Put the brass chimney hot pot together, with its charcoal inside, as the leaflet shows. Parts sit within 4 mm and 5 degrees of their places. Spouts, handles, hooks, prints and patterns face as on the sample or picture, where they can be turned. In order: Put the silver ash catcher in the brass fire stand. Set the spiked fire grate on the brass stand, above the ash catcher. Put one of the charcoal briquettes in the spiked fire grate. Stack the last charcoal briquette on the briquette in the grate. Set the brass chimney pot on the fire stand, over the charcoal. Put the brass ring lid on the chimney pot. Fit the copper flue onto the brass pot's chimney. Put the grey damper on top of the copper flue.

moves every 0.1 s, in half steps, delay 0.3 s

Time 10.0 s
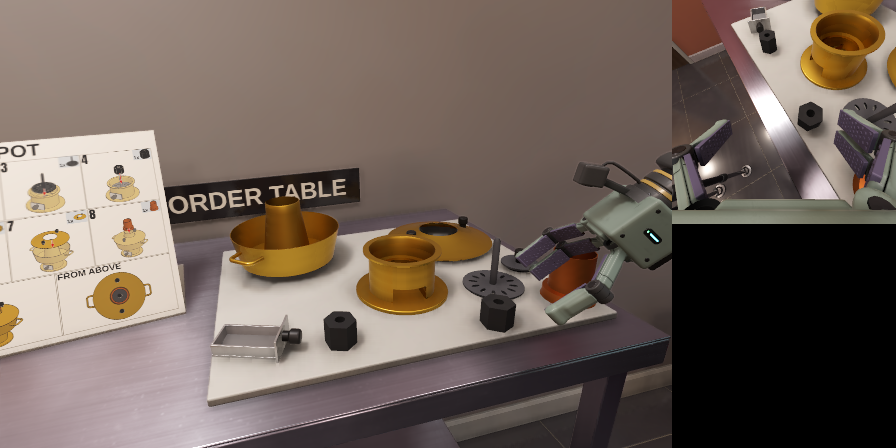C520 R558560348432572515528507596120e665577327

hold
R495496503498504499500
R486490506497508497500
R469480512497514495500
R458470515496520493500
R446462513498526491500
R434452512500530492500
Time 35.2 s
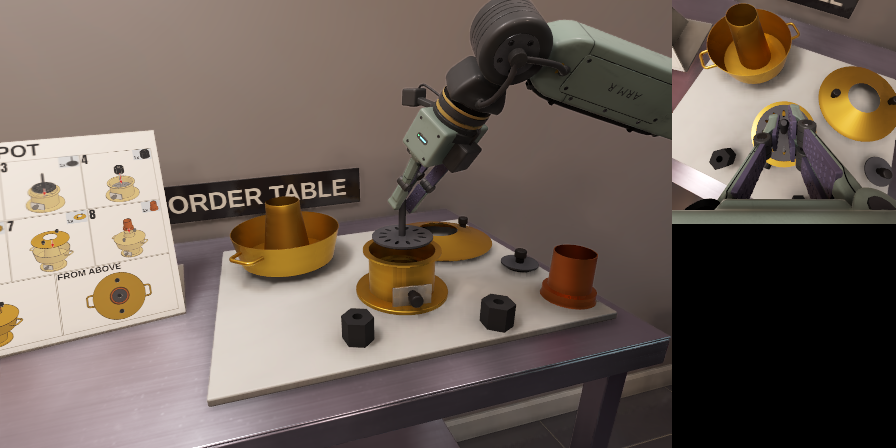C520 R524540385465580548581500559010e629525355

R500536500
R502532501
R501524498
R501518498e505518506
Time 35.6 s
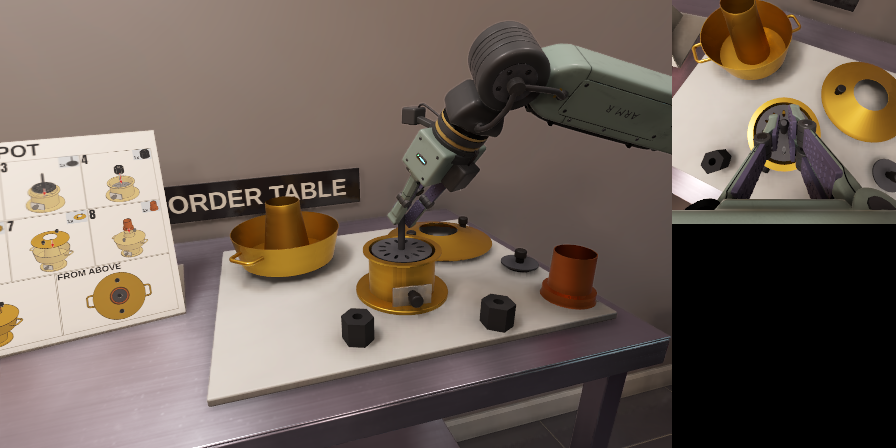C520 R523547385465580549581500559010e630528355

R500510500e503514505
hold
hold
R500500500500500500515
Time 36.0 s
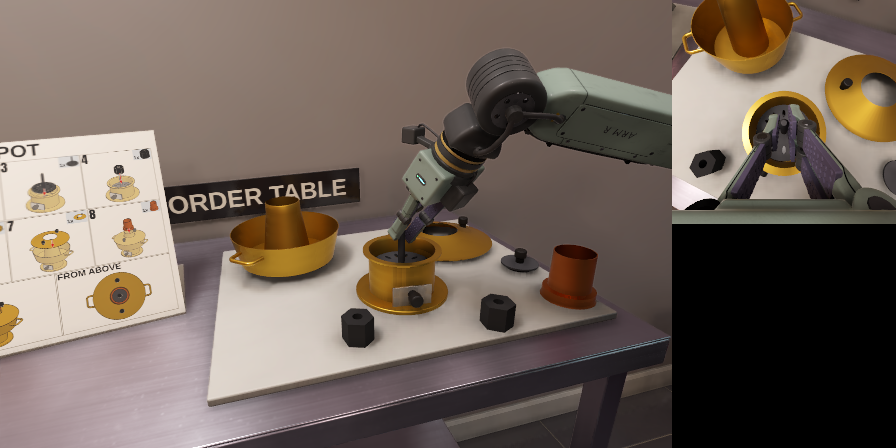C520 R524552385465580549581500559010e631531356

hold
hold
hold
hold
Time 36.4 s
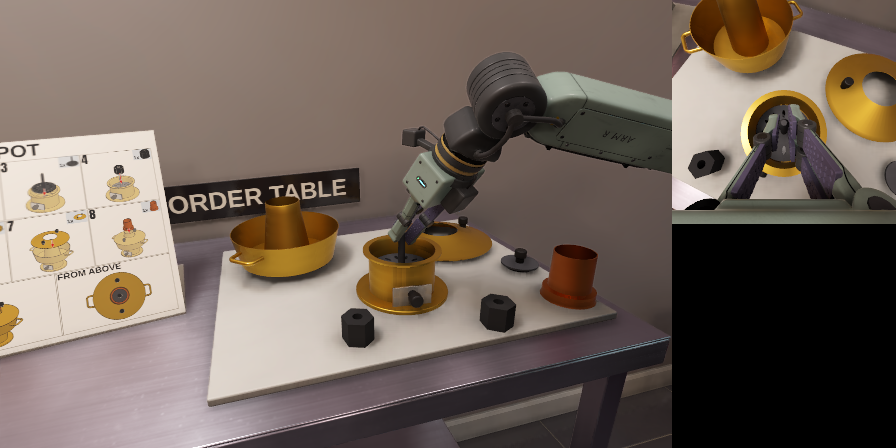C520 R524553385464580549581500559010e631532356

hold
R505486491
R511468483
R521454471498502499500
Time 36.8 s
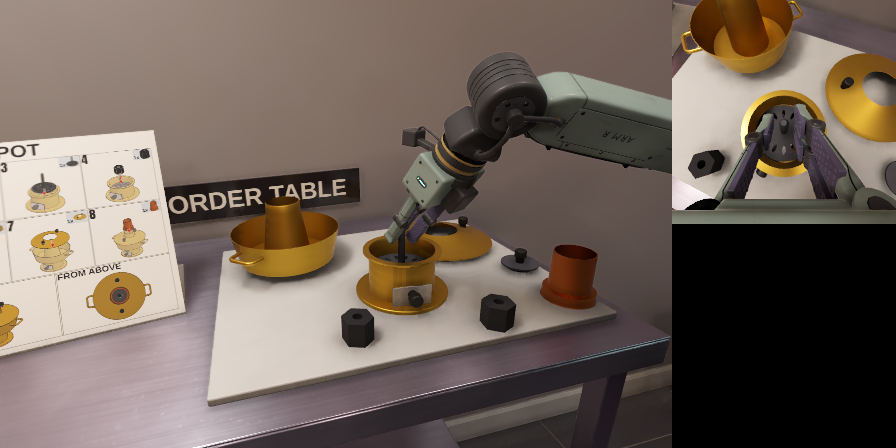C520 R524553385464580549581500559026e631532356

R527452464499506498537
R536470454497516497500
R543498448493526496500
R550522444489532495500
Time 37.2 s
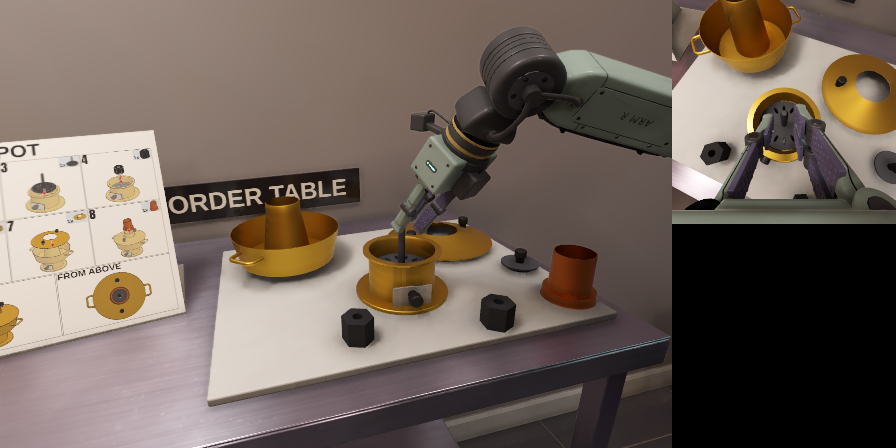C520 R527546381465580549581500558026e633529355

R555536441489534495500
R560548438489536495500
R561550441488534497500
R560550445490532497500
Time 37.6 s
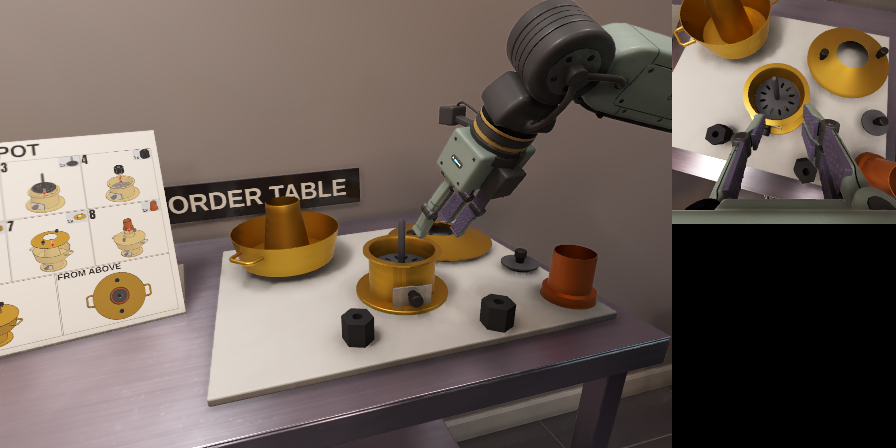C520 R536546370476583550591500542052e636523350

R552544453490528497500
R537532465492520498500e514500487
R525522478494514498500e510504495
R514512487
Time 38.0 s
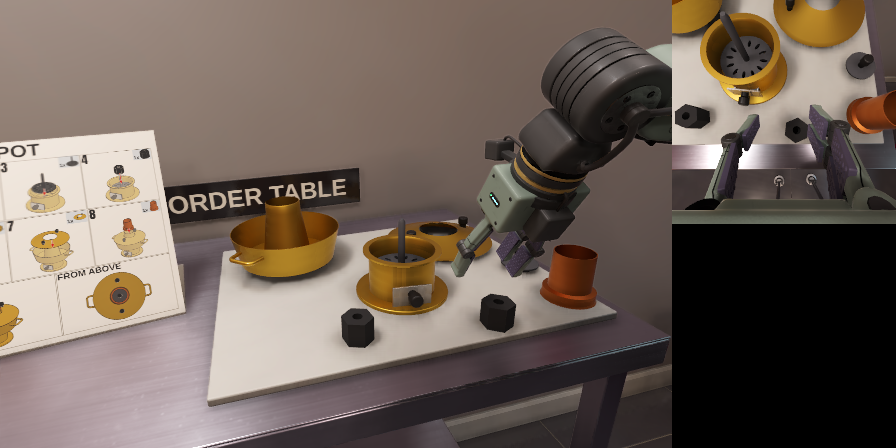C520 R548556358490587549598500520063e641520344

R506506495
hold
hold
hold
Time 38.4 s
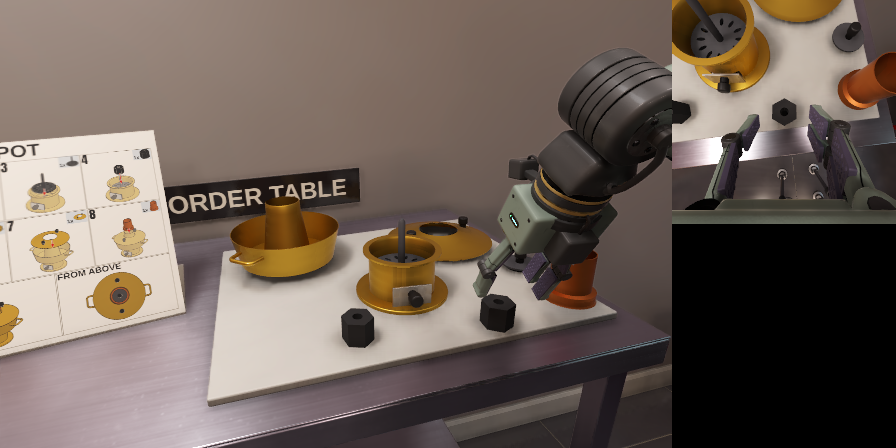C520 R553560354494588547599500511063e644520341

hold
R500514508
R499528516
R498540522
R497542524
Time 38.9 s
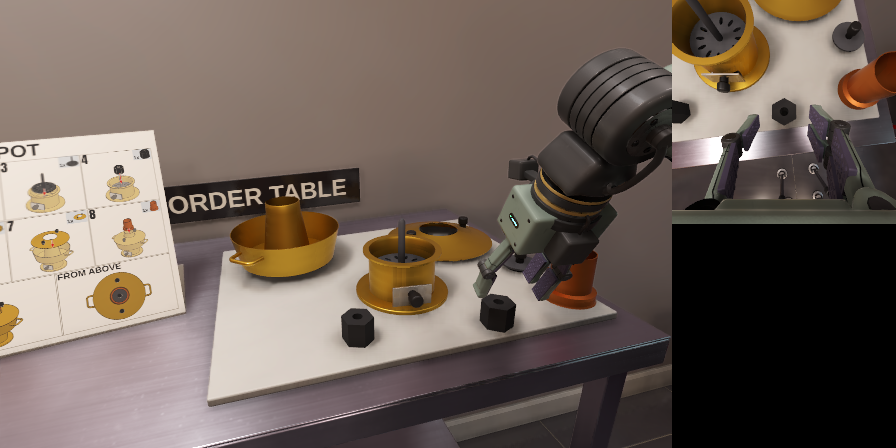C520 R553560354495588547599500511063e644520341

R497534518
R499524512500500500460
R500512506500500500460
R501506504500500500460
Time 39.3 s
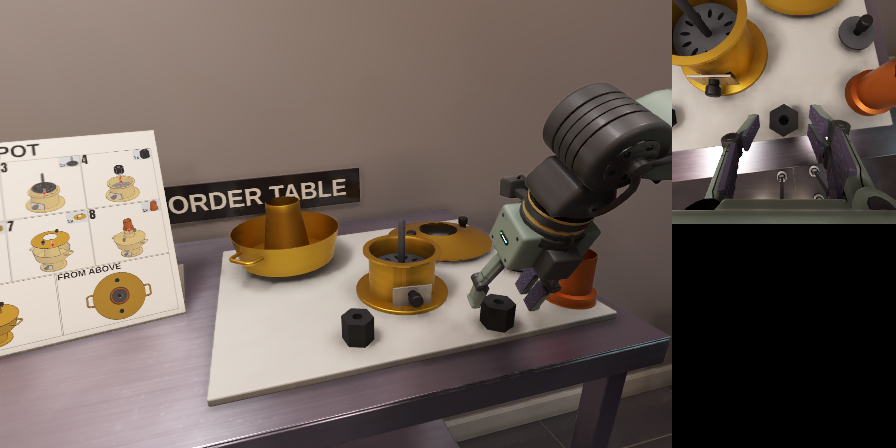C520 R552568358495588547599500511063e645523343

R499502502500500500460
R500500500500500500460
R500500500500500500460
R500500500
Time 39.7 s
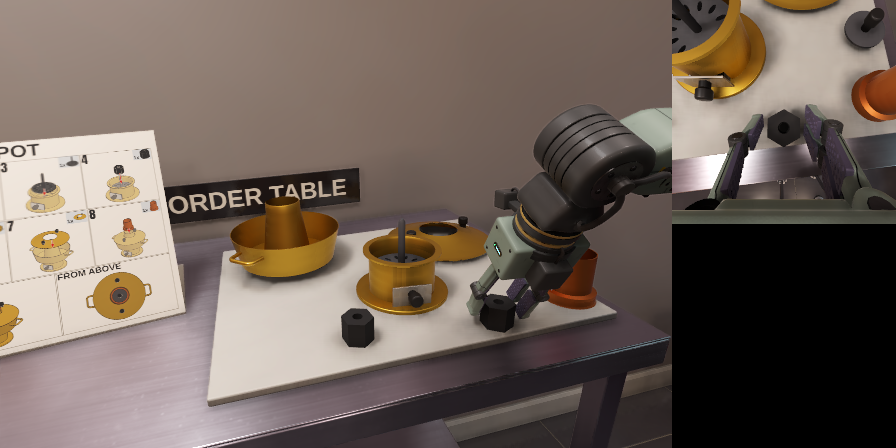C520 R552571360495588547599500511048e645525343

hold
hold
R498482501
R494464505
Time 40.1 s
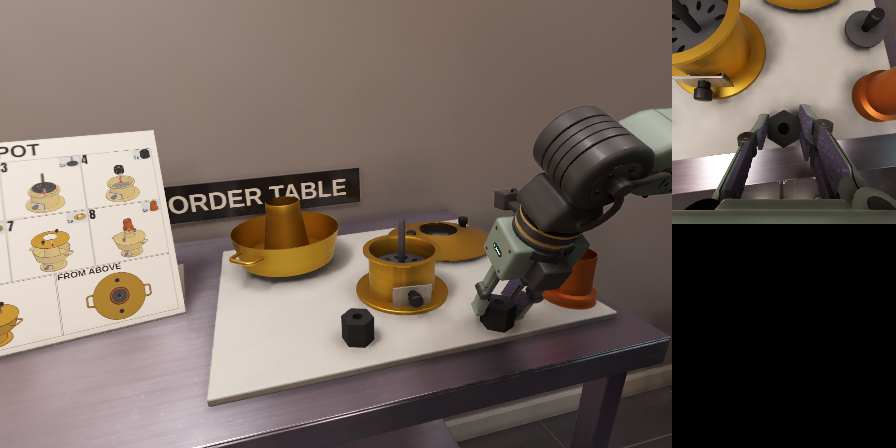C520 R552571360495588546599500511037e645525343

R483448514
R472438525
R460428536
R452422542
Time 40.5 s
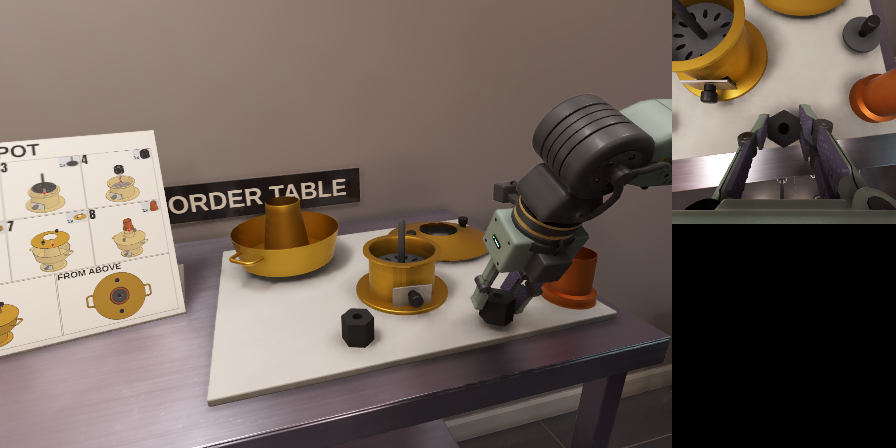C520 R552568361495588546599500511037e644523343

R450422544e445466517
R449426545e442474520
R446434549502498501500e433494536
R442444554e429498537
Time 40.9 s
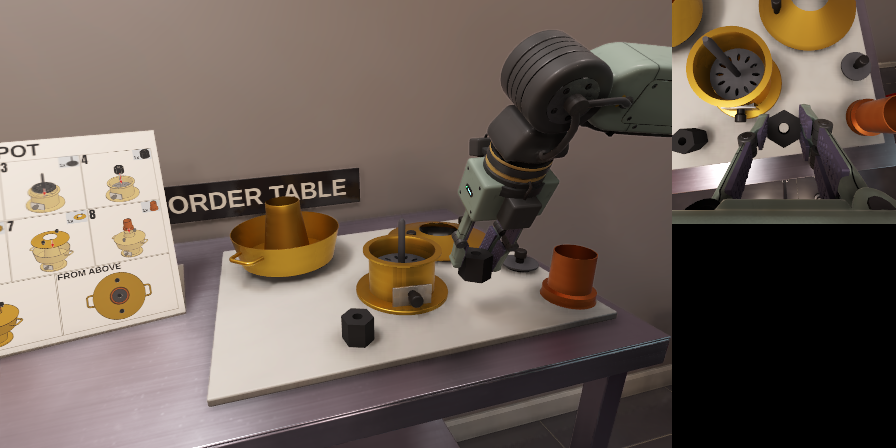C520 R545555366495589546599500511037e636516345

R442462554e436494527
R448476549
R460486538
R472496525
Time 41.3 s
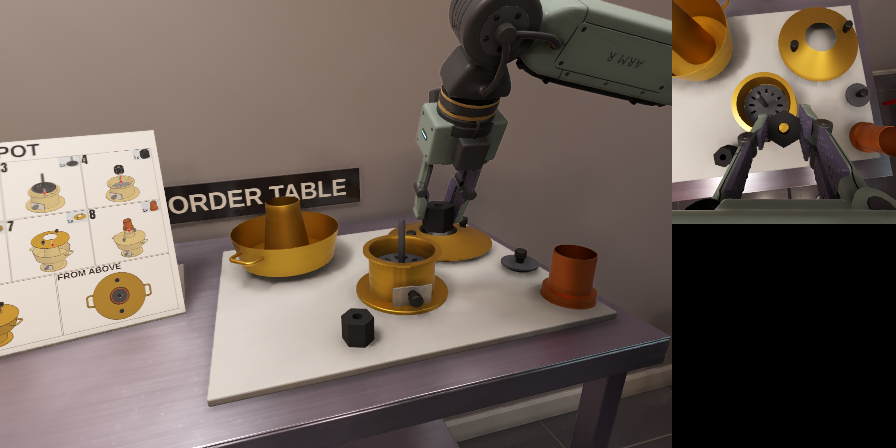C520 R533539377495589546599500512037e622513352

R486500513
hold
hold
R500500500
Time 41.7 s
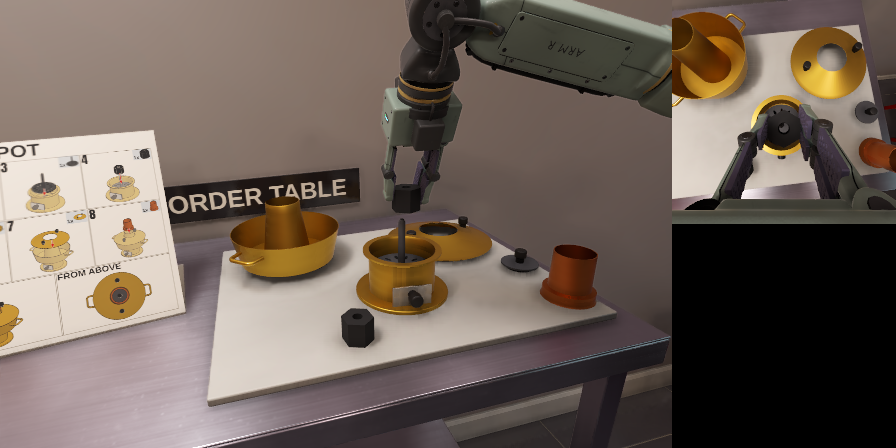C520 R524536386495589546599500512037e613511354

hold
hold
hold
R500512500
R500524500
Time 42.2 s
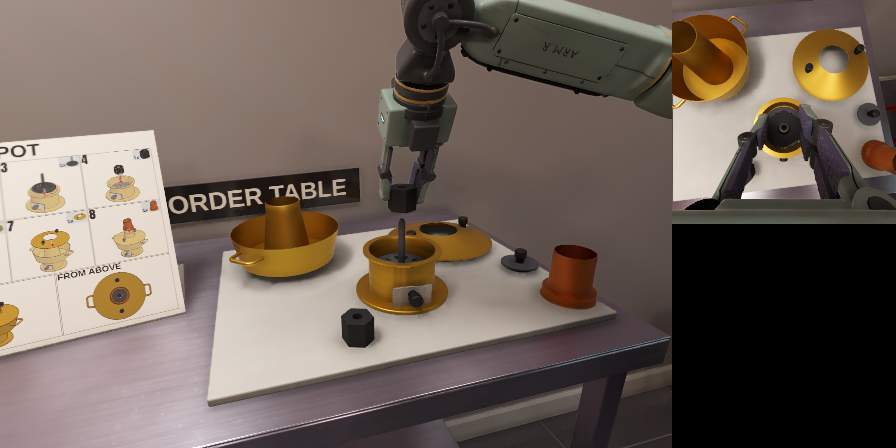C520 R523536386494588547599500512037e612511354

R500528500
R500528500
R501536498
R500546500
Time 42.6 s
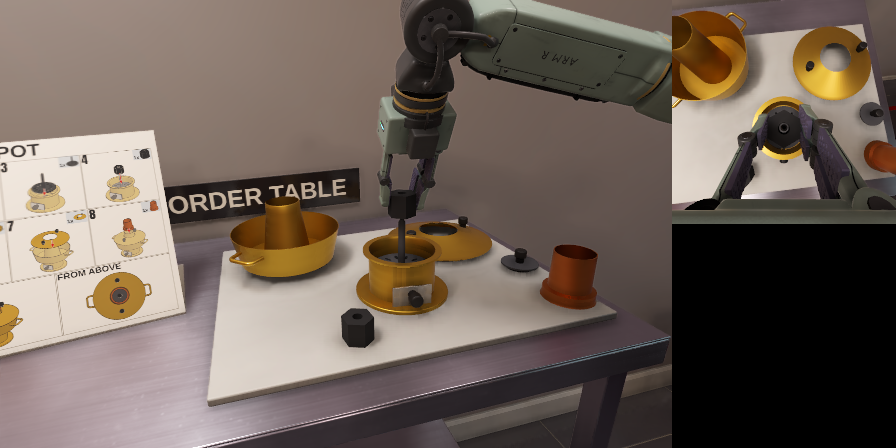C520 R523539386495588547599500512037e613512355

R500554500
R500556500
R501552498
R500548500
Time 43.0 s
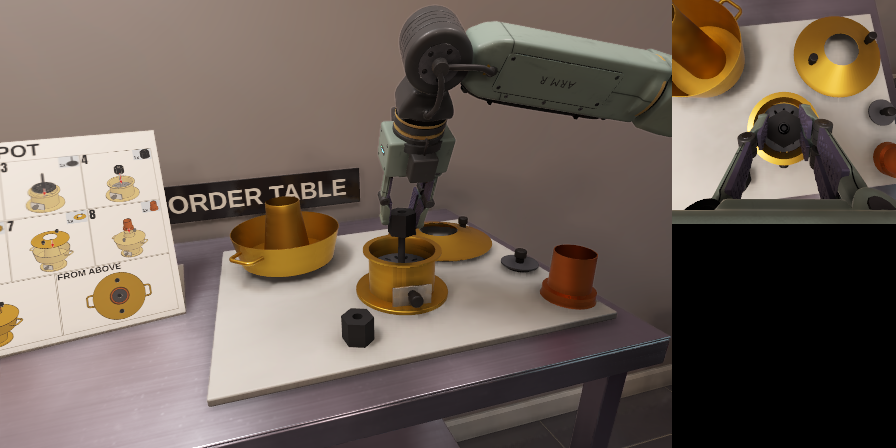C520 R523547386495588547599500512037e614515356

R500536500
R500524500
hold
hold
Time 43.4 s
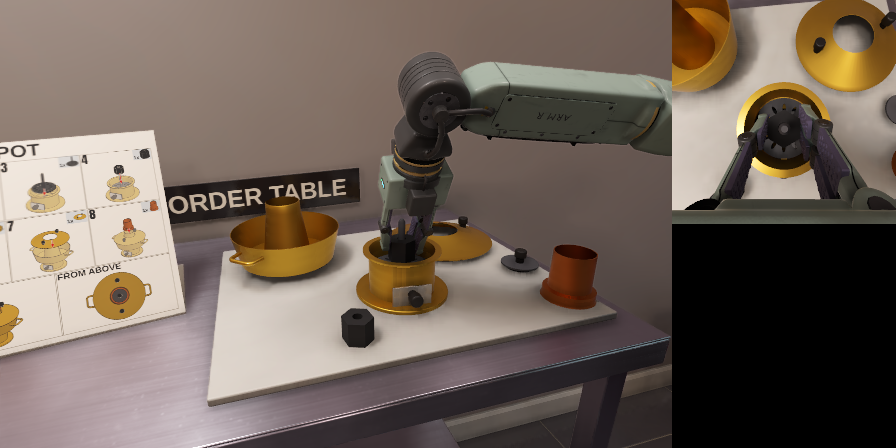C520 R523558386495588547599500512037e616519358

R500500500
hold
R500500500500500500513
hold
hold
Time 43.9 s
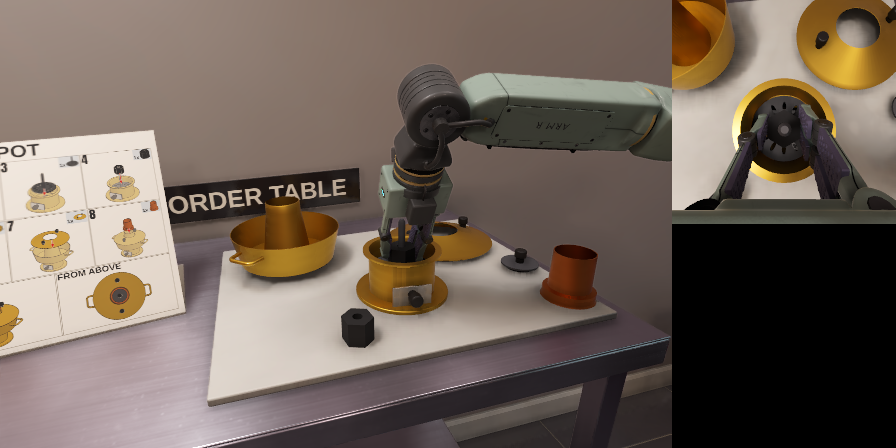C520 R523560386494588547599500512037e616520358

hold
hold
hold
R502484492
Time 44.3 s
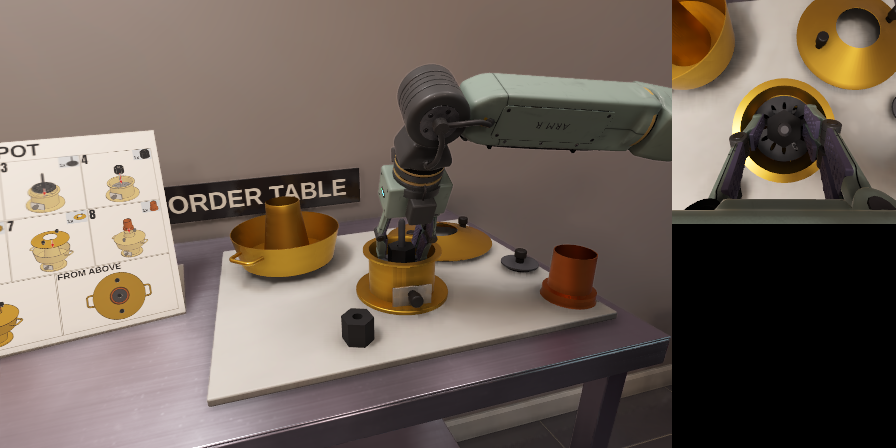C520 R523560386494588547599500512050e616520358

R503466484e497490495
R504442474
R502430465500498500500
R493440452504494499500
R480462440506488500512
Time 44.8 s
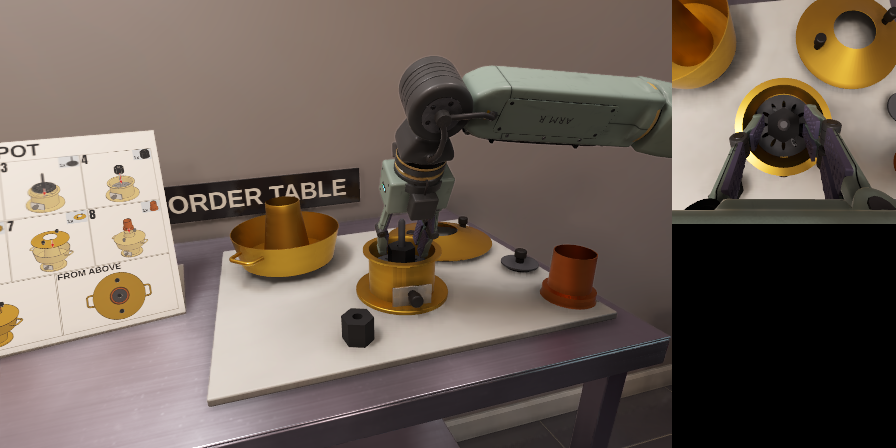C520 R523558385494588546599500512050e616519357

R465496429510482501500e474504511
R454524422512480503500e462526529
R450546421512480503500e455524526
R452552423510482503500
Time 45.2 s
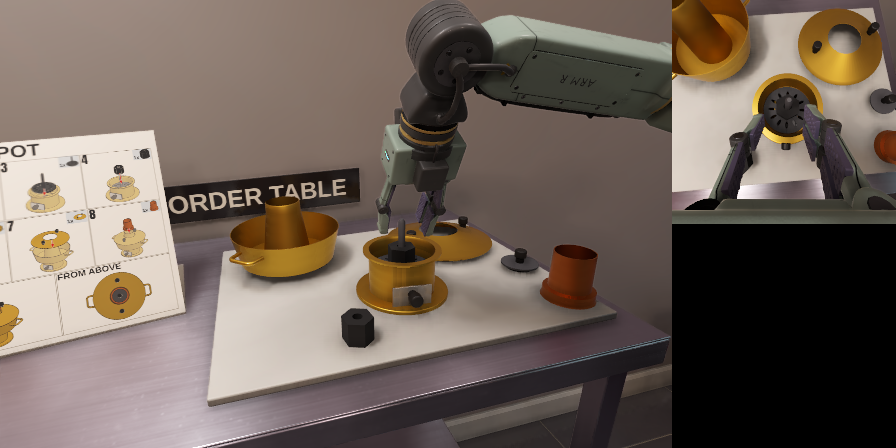C520 R522545375492587548599500516051e614513354

R458550431508482502500
R463546441507484504500
R473536459505488504500e464518516
R482524470503490503500e464536523
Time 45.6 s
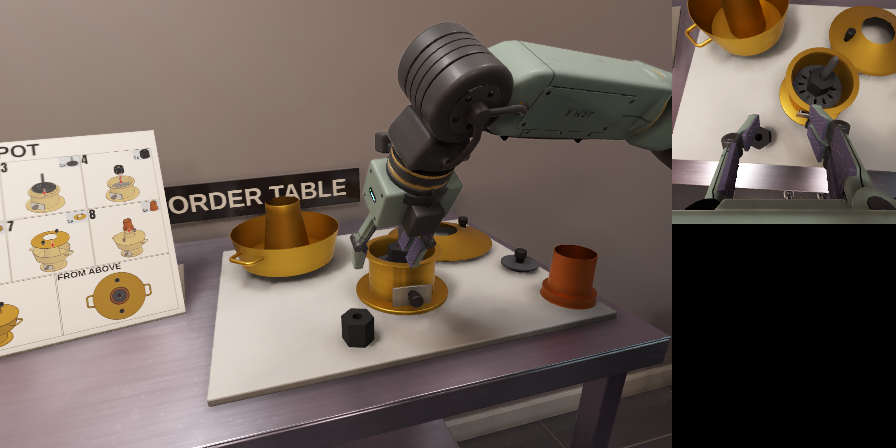C520 R513552359484583554596500530062e606516359

R490512485e478528517
Re492512506
hold
hold
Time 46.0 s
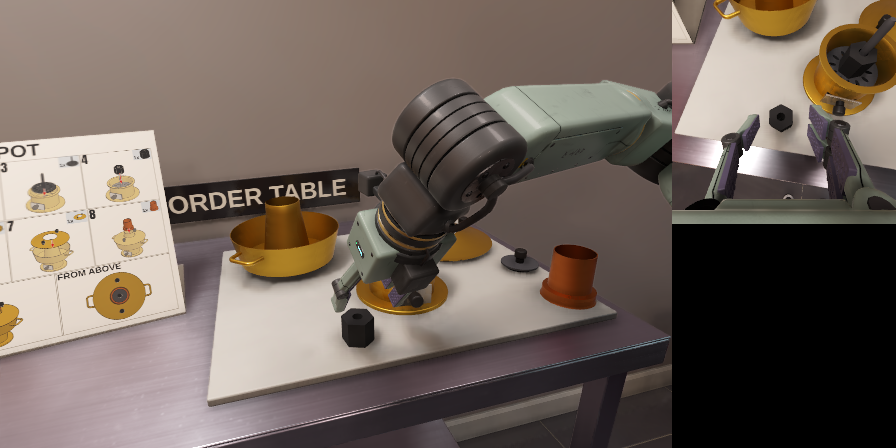C520 R507560349477580556592500538062e598519362

hold
R498514508501502498500
R495530515
R492542521500502500500
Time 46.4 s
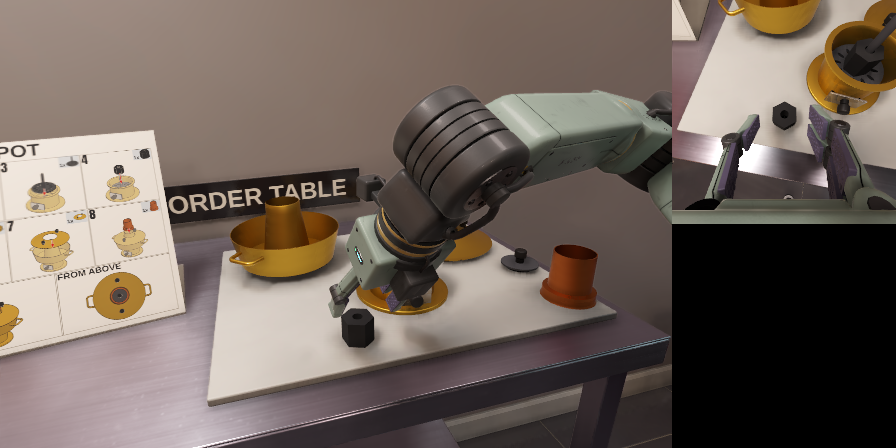C520 R506560349476580556592500539062e597520362

R491544522
R492536519
R494524513500500500460
R498514506500500500460
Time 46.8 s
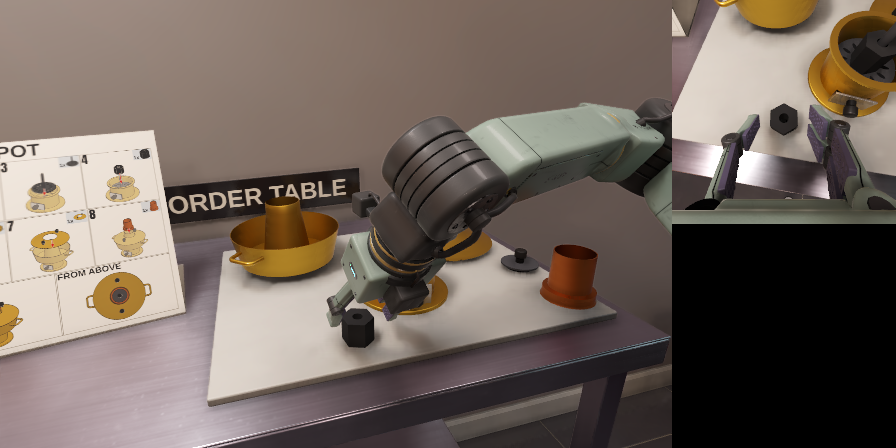C520 R505567352477580556593500538062e597522363

R499506504500500500460
R500502500500500500460
R500500500500500500460
R500498500500500500460
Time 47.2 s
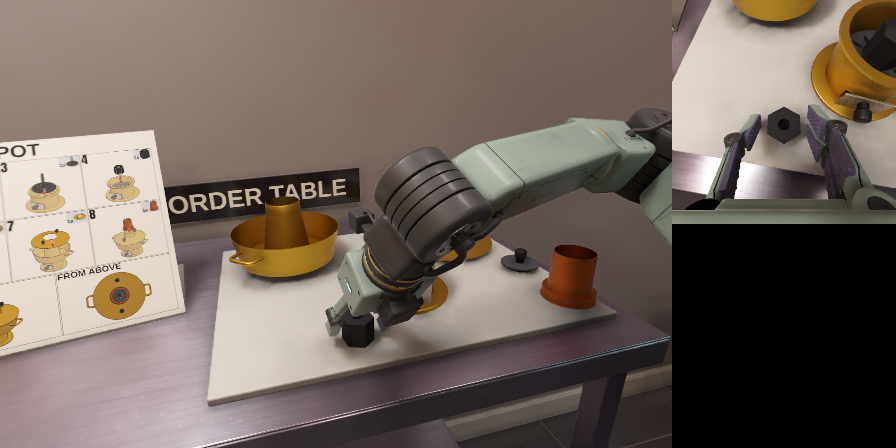C520 R504571354477580556593500538058e596525364

R500498500500500500490
R500500500500500500490
R500500500500500500490
hold
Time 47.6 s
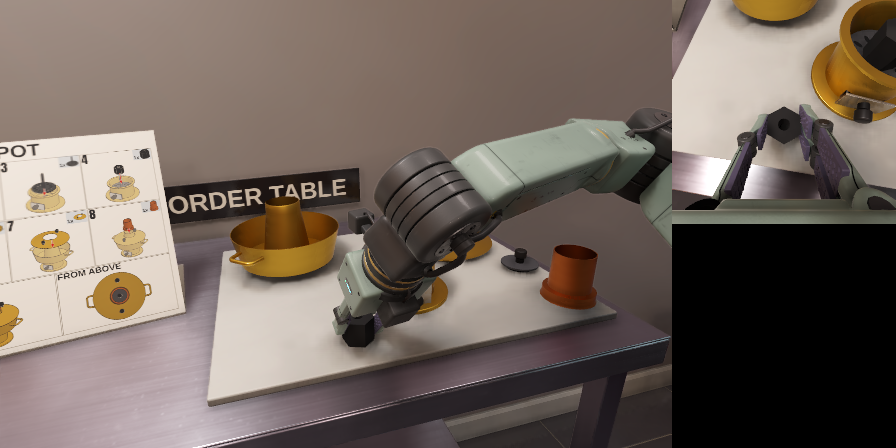C520 R504571354477580556593500538038e597525364

hold
hold
R501480502
R504456507500502500500
R512432522500508500500
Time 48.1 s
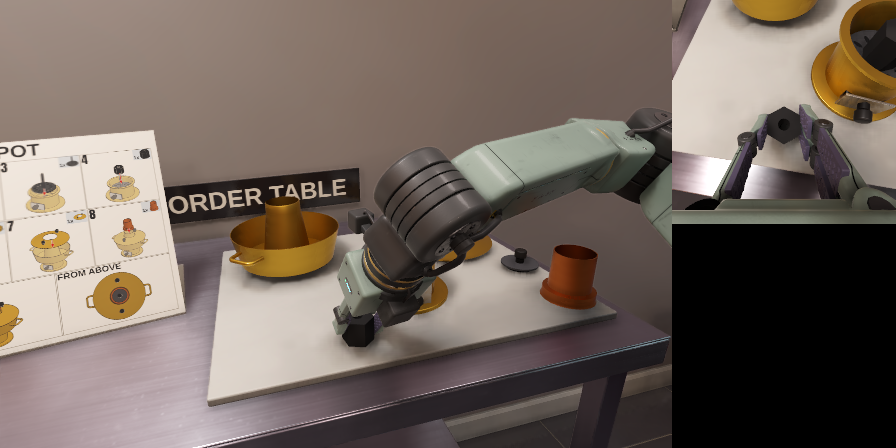C520 R504571354477580556593500538037e597525364

R520420539500512500500
R528412554500516500500
R536412563500520500500e527478485
R542418569502522501500e525480485
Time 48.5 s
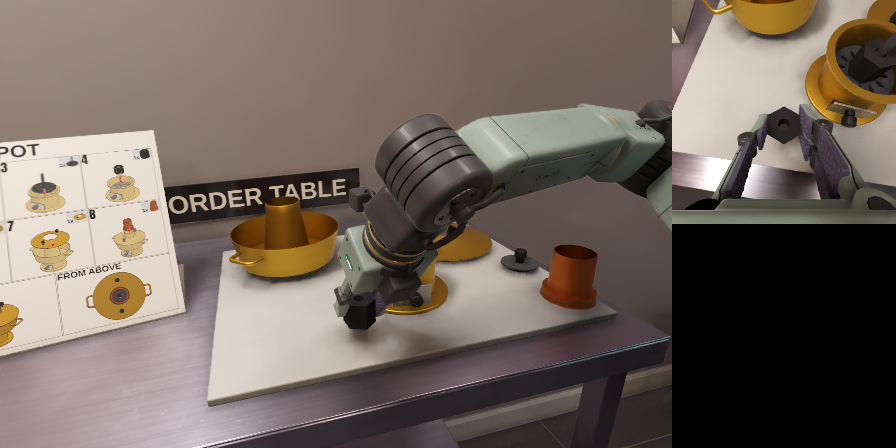C520 R505563356479580556593500536037e598522363

R547424574502524501500
R549442575502520501500
R548460570501514498500
R538480555501508498500
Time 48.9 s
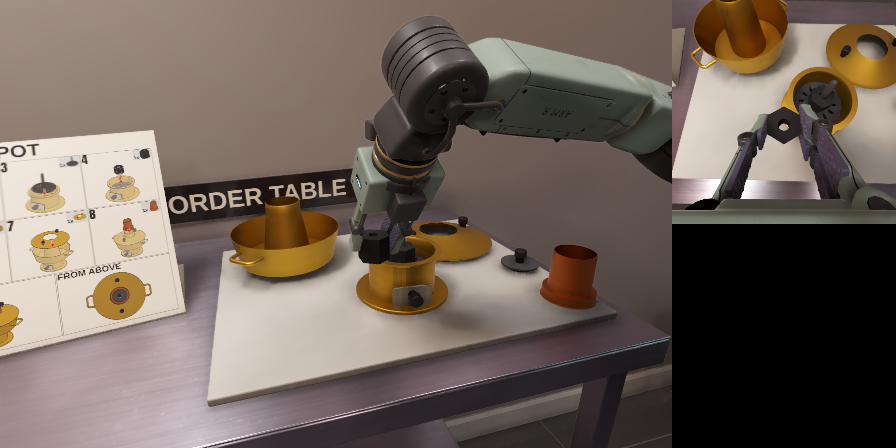C520 R512546369486580558597500523037e604517360

R529492538
R515498519
R505500506502500501500
R500500500
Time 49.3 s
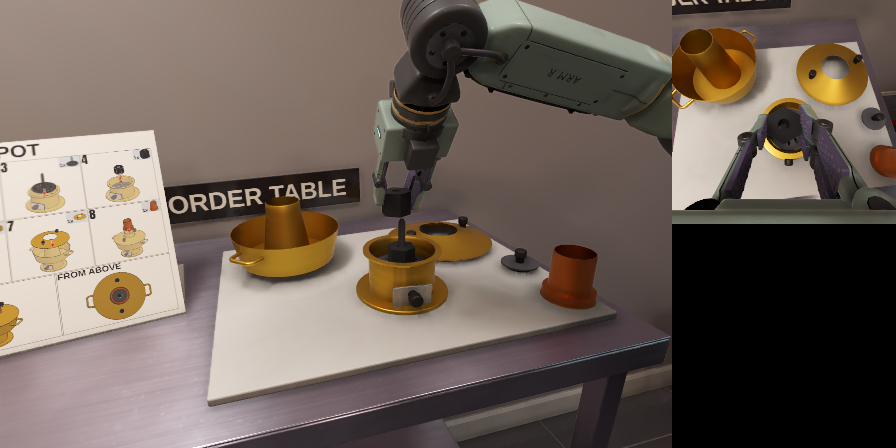C520 R521536383493580559599500513037e611516357

hold
hold
R498512499
R498522499
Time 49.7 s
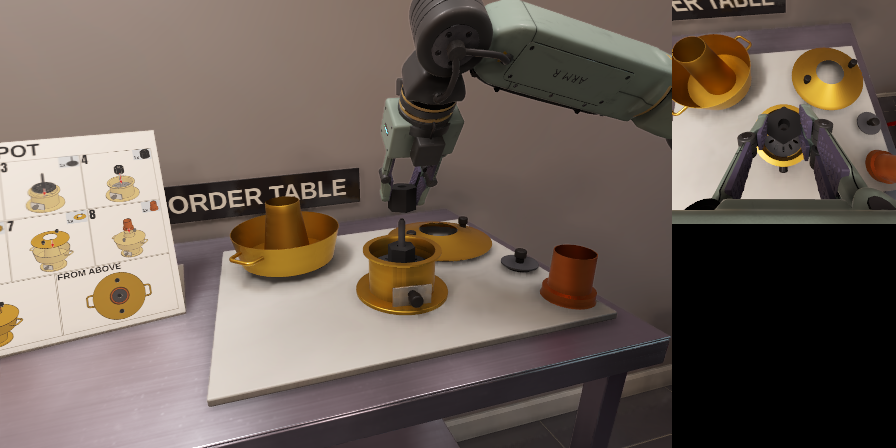C520 R523536385493580560599500512037e613516357

R500526500
R500524500
R500530500
R500536500
